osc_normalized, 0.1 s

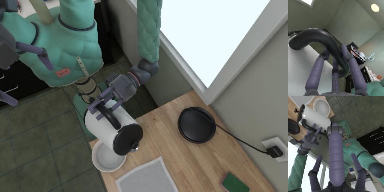R 492 -55 491, 0 0 -100, 0 -100 0, 102. L 544 36 303, 29 -96 0, -39 -12 91, 33. Camera 788 79 802, -39 22 -89, 47 88 1

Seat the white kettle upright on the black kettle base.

[0.000, 0.000, 0.000, 0.000, 0.000, 0.000, -1.00, 0.047, 0.059, -0.012, 0.030, -0.061, 0.070, 1.00]
